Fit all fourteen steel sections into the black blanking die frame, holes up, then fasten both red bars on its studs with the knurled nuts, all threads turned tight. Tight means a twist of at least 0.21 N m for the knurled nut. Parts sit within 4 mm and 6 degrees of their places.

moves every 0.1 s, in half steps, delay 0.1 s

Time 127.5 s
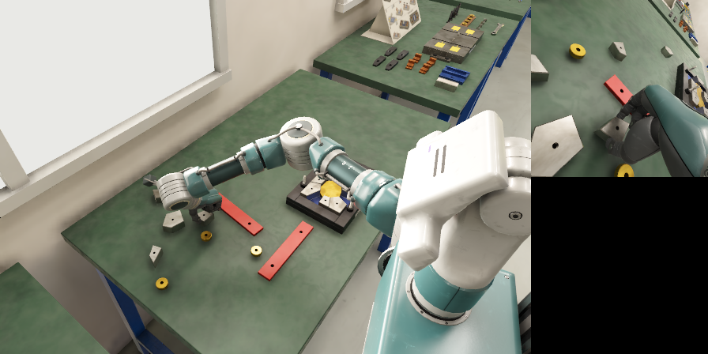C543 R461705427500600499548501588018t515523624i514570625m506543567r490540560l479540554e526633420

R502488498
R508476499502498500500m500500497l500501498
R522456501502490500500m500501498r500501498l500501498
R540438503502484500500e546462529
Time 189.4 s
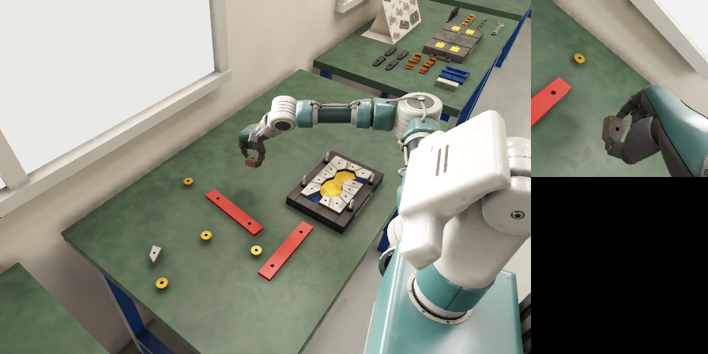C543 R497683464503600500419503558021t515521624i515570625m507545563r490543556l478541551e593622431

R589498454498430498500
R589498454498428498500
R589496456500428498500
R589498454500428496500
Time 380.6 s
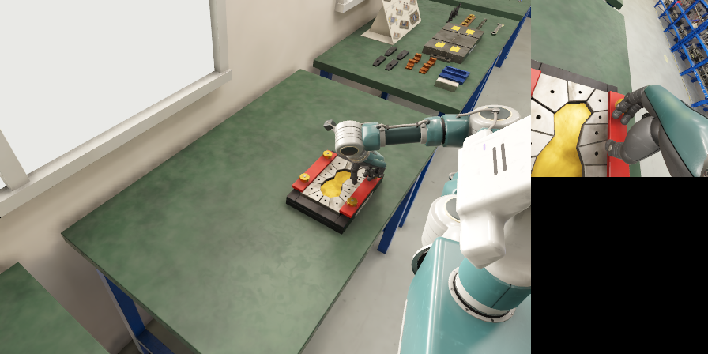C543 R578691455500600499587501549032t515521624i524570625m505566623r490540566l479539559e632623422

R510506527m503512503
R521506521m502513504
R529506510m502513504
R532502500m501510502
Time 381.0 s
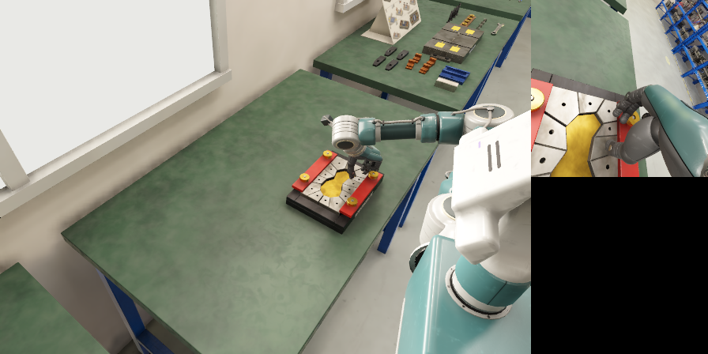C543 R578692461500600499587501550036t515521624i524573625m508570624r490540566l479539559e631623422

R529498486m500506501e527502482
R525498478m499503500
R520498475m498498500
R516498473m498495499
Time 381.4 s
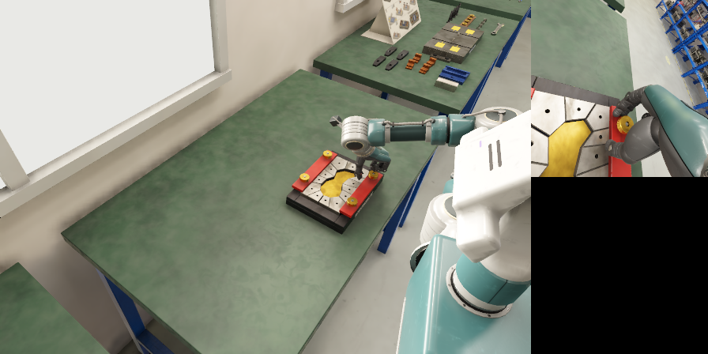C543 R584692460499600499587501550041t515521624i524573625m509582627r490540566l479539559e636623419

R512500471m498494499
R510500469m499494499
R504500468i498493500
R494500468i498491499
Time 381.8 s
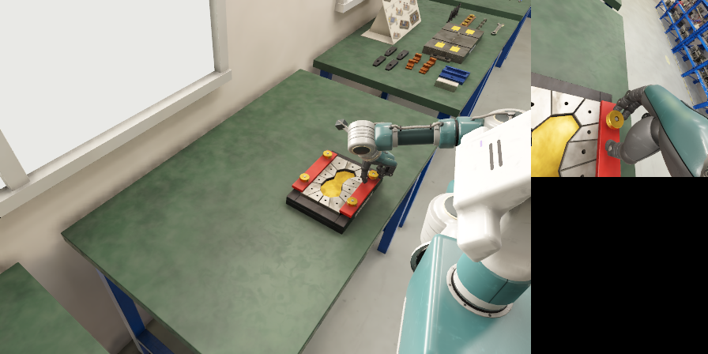C543 R587692456500600500587501550042t515521624i525579626m506575626r490540566l479539559e640622416

R482500473i498489499m500499500
R475500480i499488499
R467500492i500487499
R464500504i500489498
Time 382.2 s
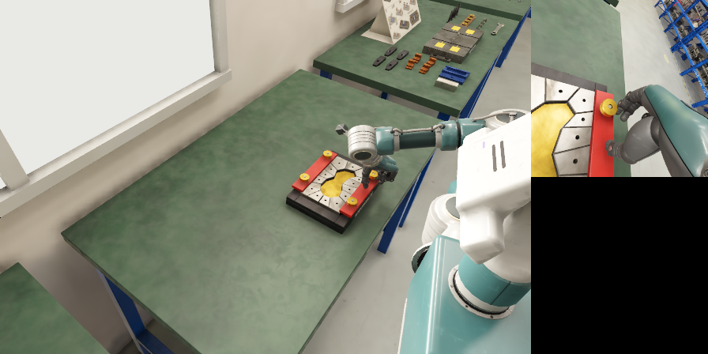C543 R586692450500600499587501549039t515521624i522576626m506573626r490540566l479539559e639622417

R469500516i501496499
R477502519i501502500
R483500521i502505501
R484500529i502506501
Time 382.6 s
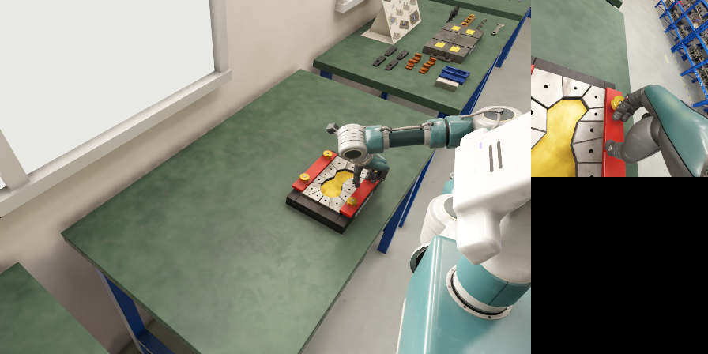C543 R580692452500600499587501549034t515521624i523566624m504573626r490540566l479539559e634623420

R484502535i501506501m503502500
R490506535
R502506532m502509502
R514506525m503511503
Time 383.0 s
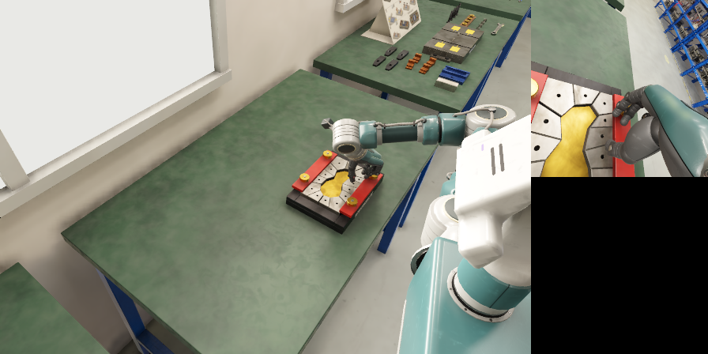C543 R577692457500600499587500549033t515521624i524573625m505565623r490540566l479539559e631623422

R523506517m502513504
R530504506m502513504
R532500494
R529498484e527502482
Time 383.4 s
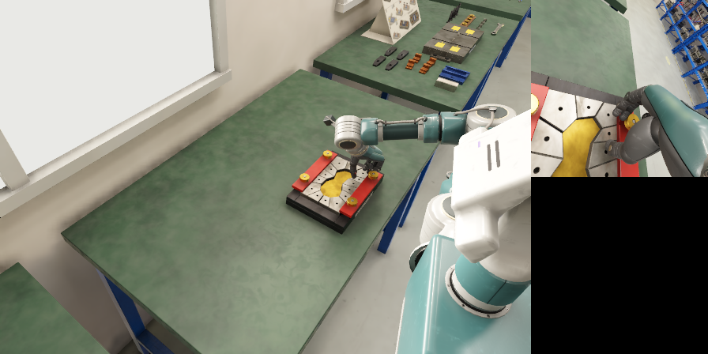C543 R580693462500600499587501550038t515521624i524573625m509575626r490540566l479539559e633623421

R525498476m499501500
R519498477m499497499
R519498489m498495499
R520496501i499499500m498494499
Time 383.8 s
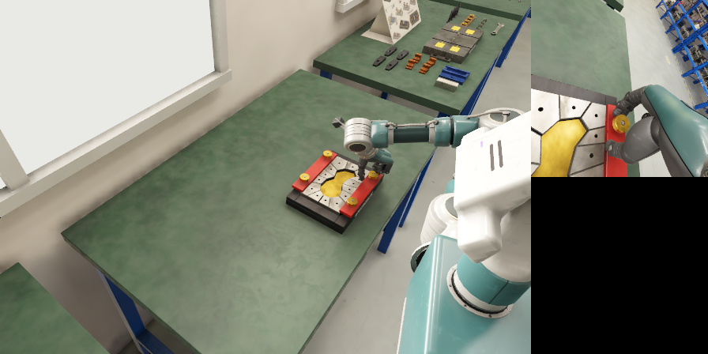C543 R585693459499600499587501550041t515521624i525574626m509580627r490540566l479539559e638623418

R514496503m498495499
hold
hold
R500498498
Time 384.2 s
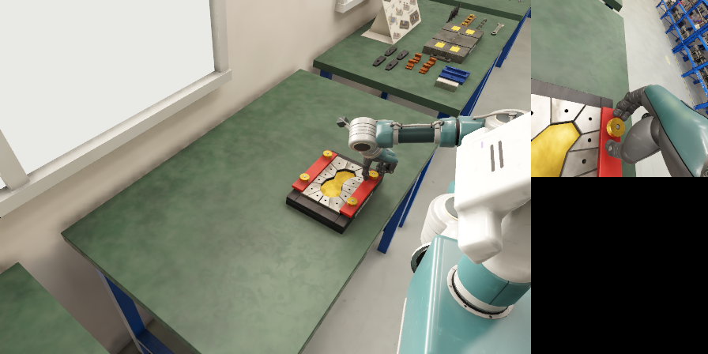C543 R588692459499600499587501550037t515521624i524573625m506573625r490540566l479539559e640622416

R500498496
R493500486
R489504477
R492502470
R498502468
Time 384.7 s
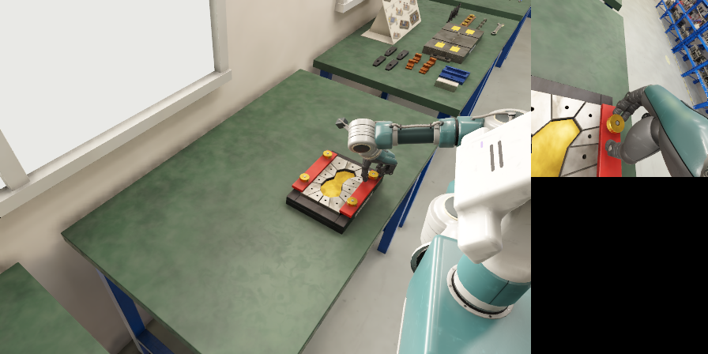C543 R587692457499600499587501550039t515521624i524576626m506573625r490540566l479539559e639622417

R496500468i499493499
R488500469i498490499
R477500477i499488499
R469500486i499487498
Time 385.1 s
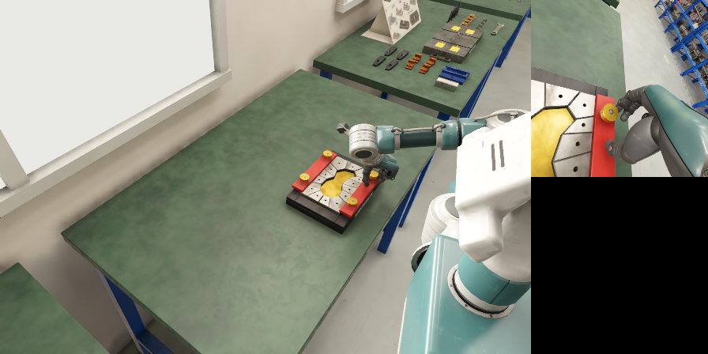C543 R587693452500600499587501549041t515521624i524580626m506573625r490540566l479539559e640622416

R466500500i500488498
R465500512i501490498
R469500522
R477502523i502501501
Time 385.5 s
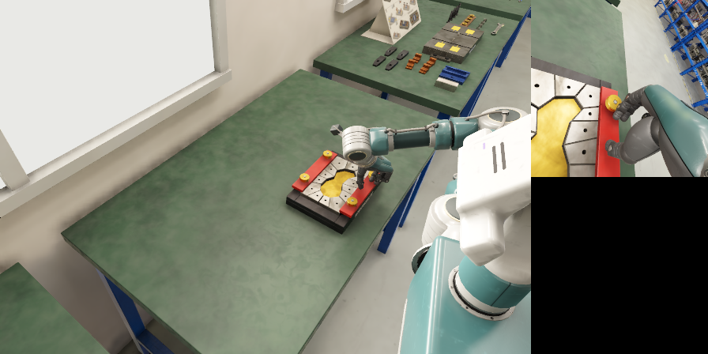C543 R581692451500600499587501549034t515521624i522565624m506573625r490540566l479539559e636622419

R484500525i501503501
R484500531i501505501m503501500
R486504537i500506501
R494506536m503508503
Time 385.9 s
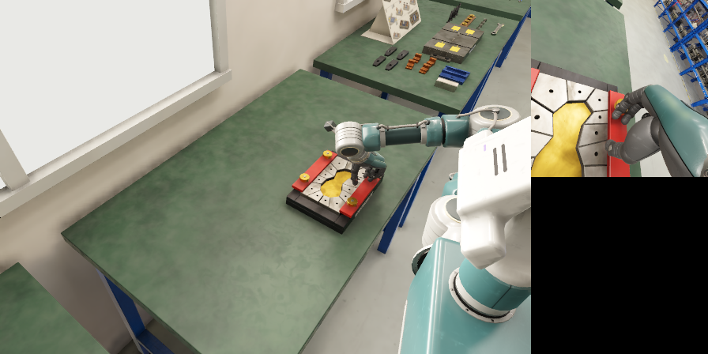C543 R578692454500600499587501549031t515521624i524568625m504566623r490540566l479539559e632623422

R510506527m503511504
R519504519m502512504
R529504508m501512503
R532502500m501509502e525502484
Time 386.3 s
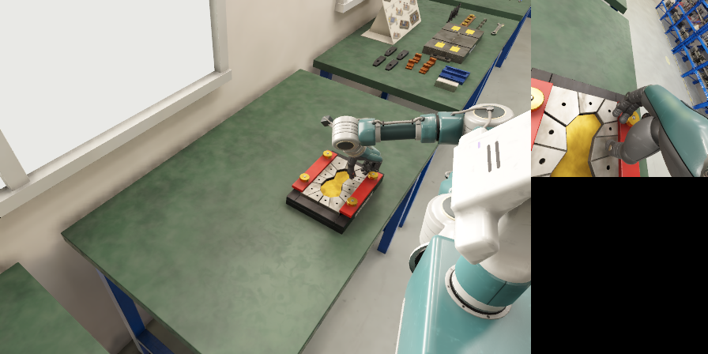C543 R578693461500600499587500550035t515521624i524572625m508570625r490540566l479539559e631623422

R529498488m500505501e527504482
R525498478m499503500
R520498473m499499499
R516500473m498496499
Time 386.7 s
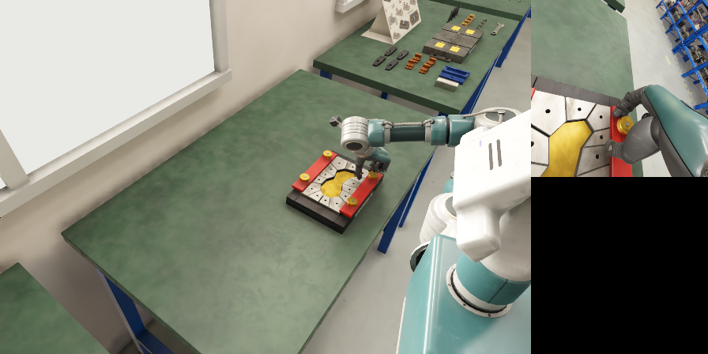C543 R584693460499600499587501550041t515521624i524572625m509581627r490540566l479539559e636623419

R512500471m498494499
R510500469m498494499
R502498466i498494499m499496499
R492500468i497491499
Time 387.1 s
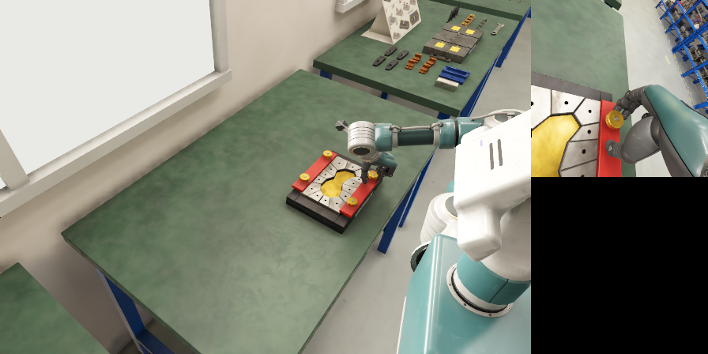C543 R587693456500600499587501550042t515521624i525579626m507575626r490540566l479539559e640622416

R482500475i498489499m500499500
R473500482i499488499
R468500494i500488498
R464500506i500490498
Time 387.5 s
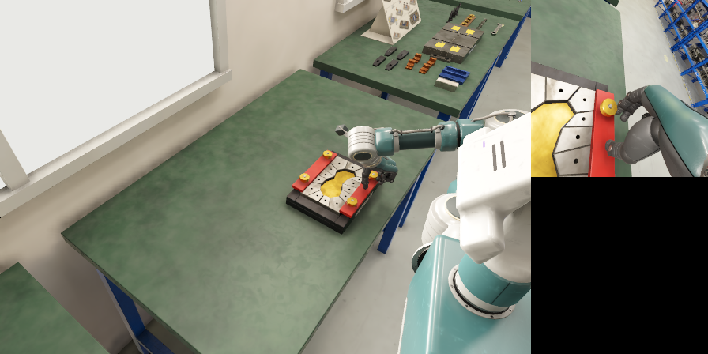C543 R586693450500600499587501549039t515521624i522576626m506573625r490540566l479539559e639622417

R469498516i501496499
R477500521i502501501
R483500523i502504501
R484500527i501504501
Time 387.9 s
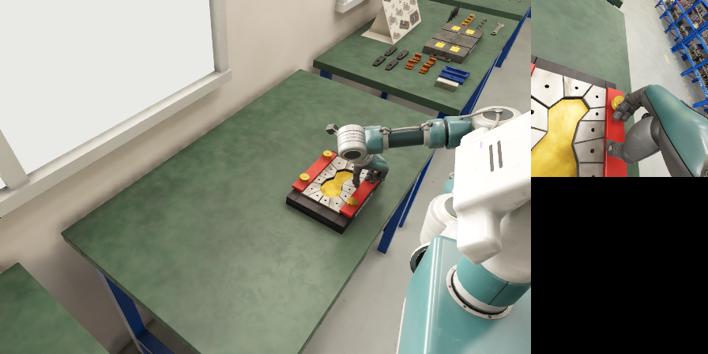C543 R580693452500600499587501549033t515521624i523566624m505572625r490540566l479539559e634623420

R486502533i500505501
R492506535m502506502
R500506532m502510503
R508504530i500501500m503512503
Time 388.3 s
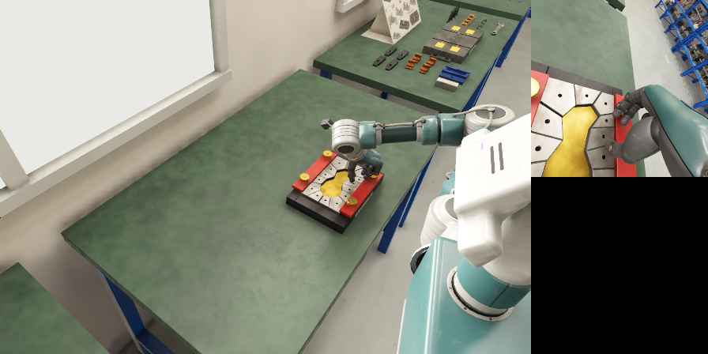C543 R577692458500600499587500549032t515521624i524572625m505565623r490540566l479539559e631623423

R518504527m502512503
R527500522m501508502
R535496508m499499500
R540496491m499496499e533500478
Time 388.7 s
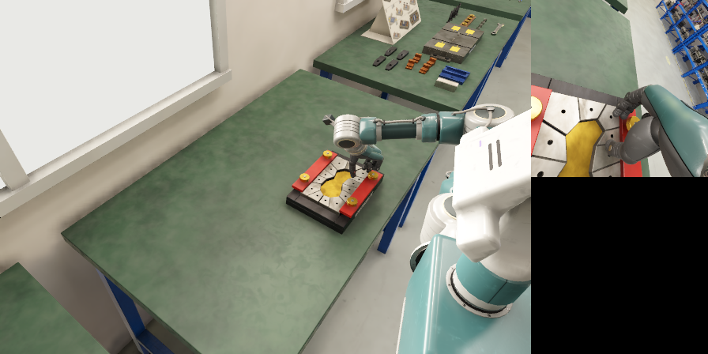C543 R580693464500600499587501550039t515521624i524572625m508578626r490540566l479539559e632623422

R537498476m499495499e536502474
R530500466
R516498475
R505496490
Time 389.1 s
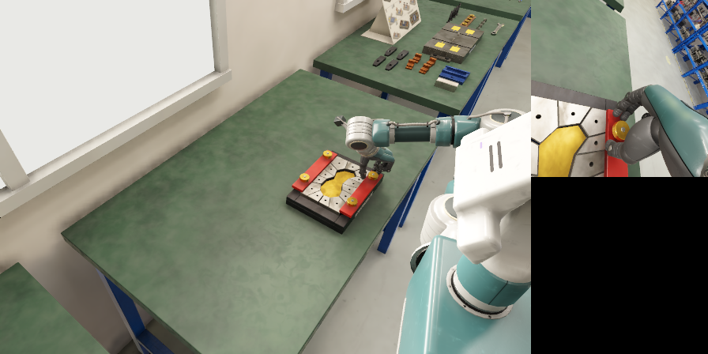C543 R587693461499600499587501550037t515521624i524573625m507573626r490540566l479539559e639623417

hold
hold
hold
hold
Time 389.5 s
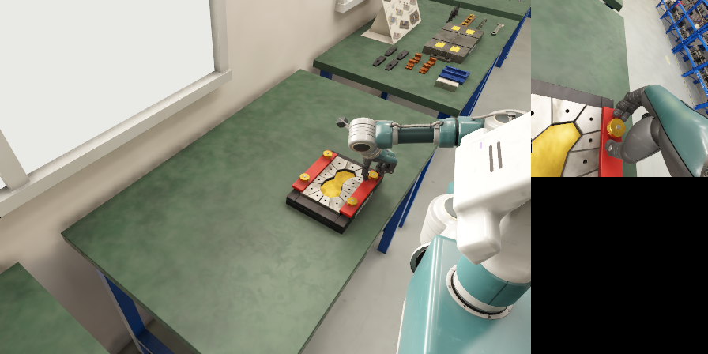C543 R588693460499600499587501550037t515521624i524573625m507573626r490540566l479539559e640623416

R500498496502484500500
R500498496502464500500
R502500496502432500500
R502500498502406502500e558480438
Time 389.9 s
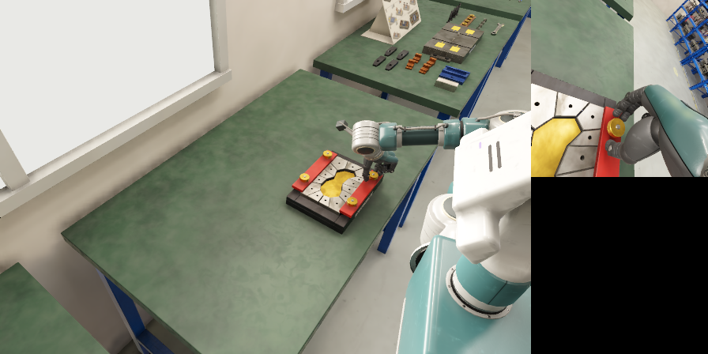C543 R588693459500600500577500564037t515521624i524573625m507573626r490540566l479539559e642622415

R502498496500392500500
R502498496500388500500
R502500496500386500500
R502500498500388502500e532452438
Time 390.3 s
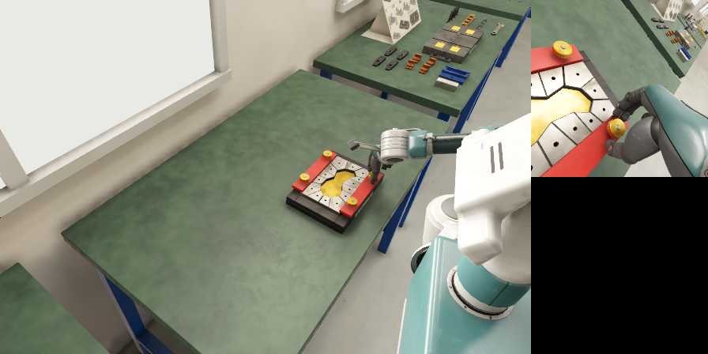C543 R588693459500600500511500599037t515521624i524573625m507573626r490540566l479539559e654616401

R502498498500402502500
R502498500500416502500
R500498500500432502500
R498496502502452504500
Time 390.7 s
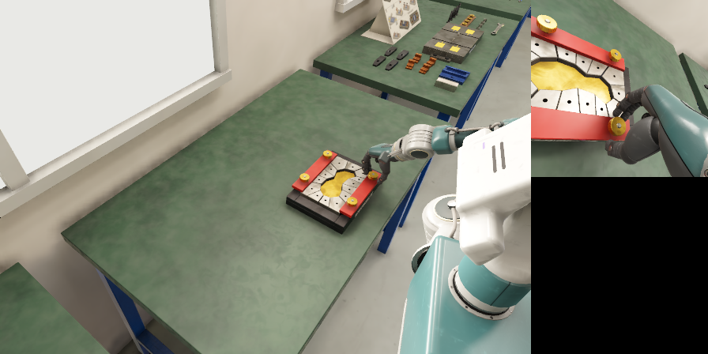C543 R589693459501600499447501585037t515521624i524573625m507573626r490540566l479539559e656603393

R496498502502468502500e471462520
R498500502502472500500
R500500500500466500500
R500500496500454500500
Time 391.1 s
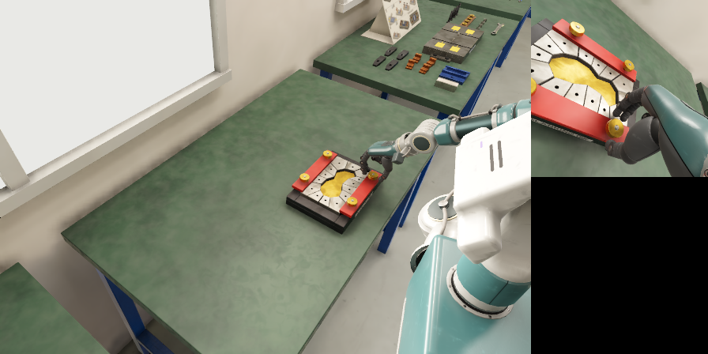C543 R589692460500600501428500569037t515521624i524573625m507573626r490540566l479539559e651593396

R496498496500440500500
R496500498500426500500
R496500498500410500500
R496500498500400500500
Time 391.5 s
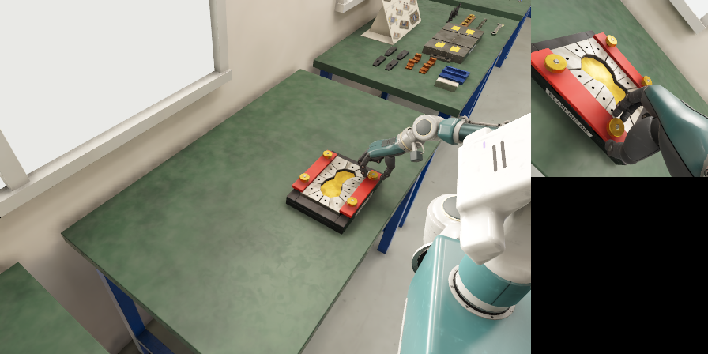C543 R589693459500600501405499531037t515521624i524573625m507573626r490540566l479539559e659615393

R496498500500396500500
R496498500500394498500
R498500500500394498500
R498500500500406498500t500505500i500495500m500494500
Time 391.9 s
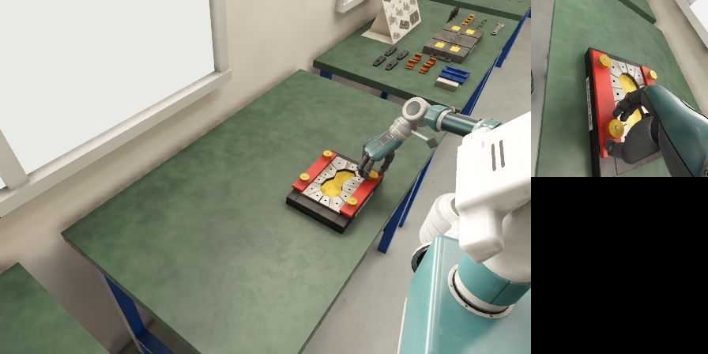C543 R588692460498600501409499458037t515521624i524573625m507573626r490540566l479539559e652626403

R498500498500432498500
R498500496500458496500t500505500i500495500m500494500
Rt500505500i500495500m500494500
Rt500499500i500495500m500494500
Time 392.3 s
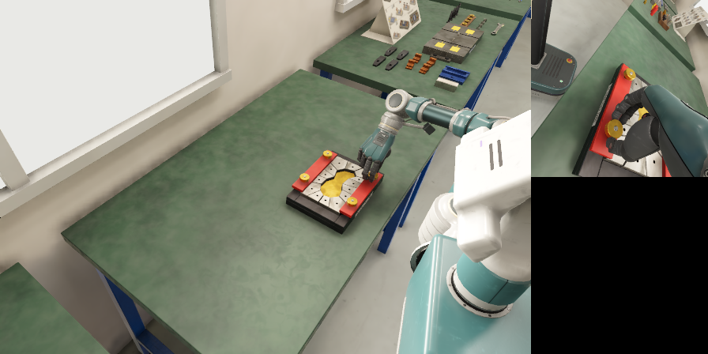C543 R588692460499600500436500424027t515525625i524567626m507566626r490540566l479539559e643626413

Ri500494500m500494500
Rt501506499i500498499m500498499
R500500498500500500500t501515496i499496498m499496497r500500498l500501498
Rt502522494i499493497m499493496r500500497l501500497
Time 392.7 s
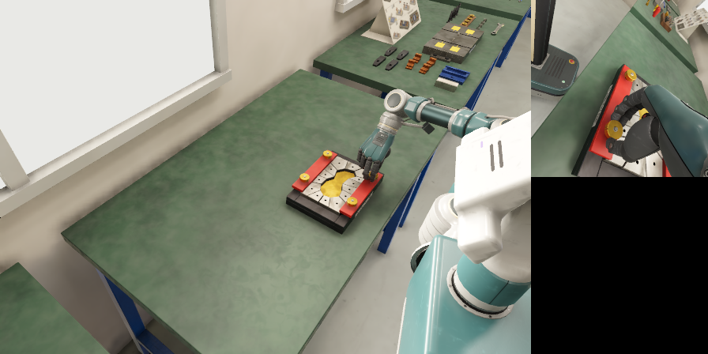C543 R588692459499600500436500423024t515525625i524564626m507563626r490540566l479539559e642626414

R500500498500514500500t502522494i498491497m499491496r500500497l501500497
R498500496500534500500t502520494r500500497l501501498
R498500496502562500500r500500497l501501498
R498500496502588500500r500500497l500500498
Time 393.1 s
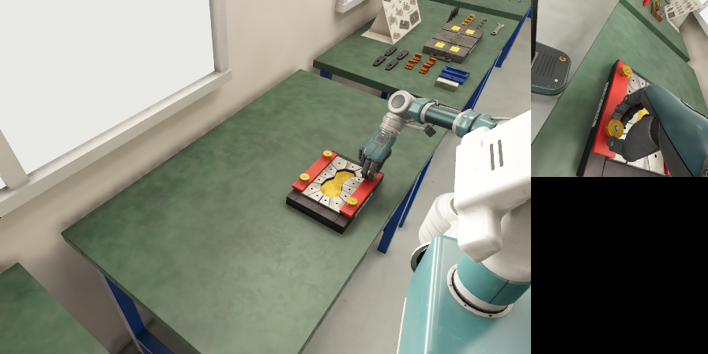C543 R588693460499600500424500435022t514527624i523564625m506563625r490540562l479540556e644626412

R498500498500604502500r500500497l500500498
R498500498500608502500
R498500498500608502500r500501498l500501498
R498500498500604500500
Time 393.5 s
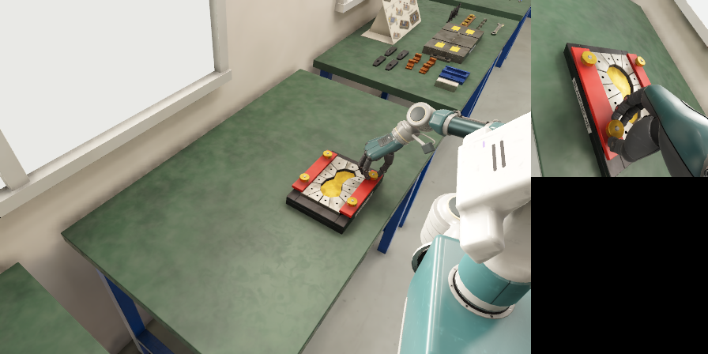C543 R588693460500600500400500501022t513527624i523564625m506563625r490540559l479540553e655623399

R500500500502592500500
R500500500502578500500t508520495r500501499l500501499e484406497
R498500498502560500500
R498498498502546500500
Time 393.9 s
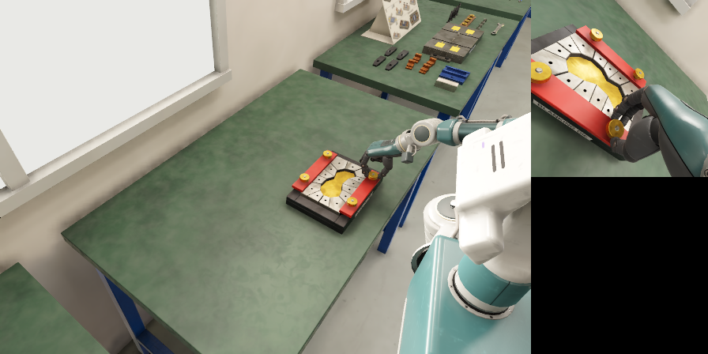C543 R588693460500600500419499559020t509528624i524564625m506563625r490541557l478541552e657607393

R498500498500536500500t511519495i498491498r499501499e440410532
R496500496498528502500
R496500496500524502500t513519495i498490497r500501499
R496500496500528500500
